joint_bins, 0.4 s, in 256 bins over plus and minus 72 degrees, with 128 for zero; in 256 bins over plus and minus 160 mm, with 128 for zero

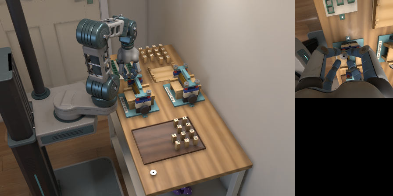R joints 23 -71 -13 134 0 59 103, 376 112 148, 0 0 -100, 57 -82 0, 33, tips 0 -26 157, 26 0 157, 0 26 157, -26 0 157. Torso joints 588. Base. Camera 52 -1112 1141, 24 70 -68, 95 -32 0

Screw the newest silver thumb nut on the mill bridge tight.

131 123 131 126 129 128 43 53 128 128 128 128 128 128 128 128 128 128 128 128 128 128 128 128
